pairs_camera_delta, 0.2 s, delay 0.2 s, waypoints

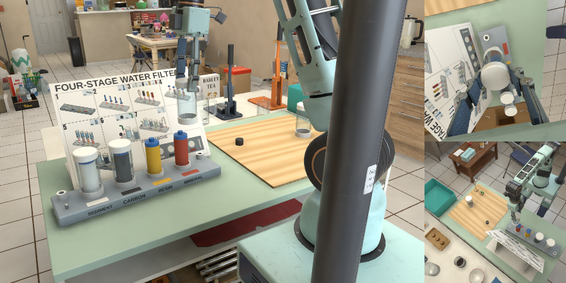R -69 -159 906, -9 94 32, 53 32 -79, 54. Base. Camera 483, -2 -92 -39

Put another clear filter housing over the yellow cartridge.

position x=-37 y=-1 z=-21 rotation rx=-0.6 ry=-17.2 rz=-6.9 grip=-8 | base forward=+0 left=+0 turn_left=+0.0
